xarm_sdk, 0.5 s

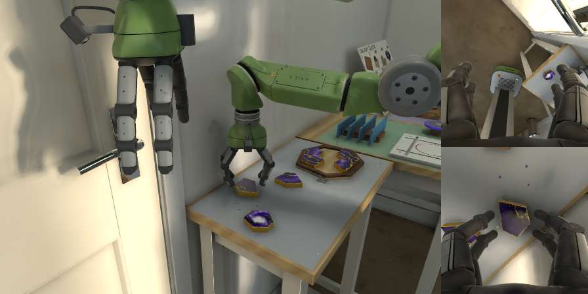R 603 -302 38, 0 0 -100, 97 23 0, 60, tips 19 -38 146, 18 38 147, -18 38 146, -18 -38 146. L 646 51 292, 0 0 -100, 24 -97 0, 126, tips 18 74 147, 18 -74 147, -18 -74 147, -18 74 147. Base. Camera 481 375 432, 25 -88 -41, -97 -26 -2
right.set_servo_cartesian([603.1, -302.5, 38.0, -179.9, 0.1, 103.4])
right.set_gripper_position(403)
right.move_thumb(18.7, -37.8, 146.4)
right.move_index(18.4, 37.9, 146.9)
right.move_middle(-18.4, 38.5, 146.2)
right.move_ring(-18.4, -37.6, 146.2)
left.set_servo_cartesian([646.4, 51.2, 292.2, 179.8, 0.3, 13.9])
left.set_gripper_position(850)
left.move_thumb(18.4, 74.0, 146.6)
left.move_index(18.4, -74.1, 146.5)
left.move_middle(-18.4, -74.1, 146.5)
left.move_ring(-18.4, 74.1, 146.5)
base.move(0.0, 0.0, 0.0)

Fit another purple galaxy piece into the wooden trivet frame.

right.set_servo_cartesian([603.5, -303.6, 20.2, -179.9, 0.1, 103.4])
right.set_gripper_position(404)
right.move_index(18.4, 38.2, 147.0)
right.move_middle(-18.4, 38.2, 146.2)
right.move_ring(-18.4, -38.5, 146.1)
left.set_servo_cartesian([646.1, 51.1, 292.6, 179.8, 0.3, 13.9])
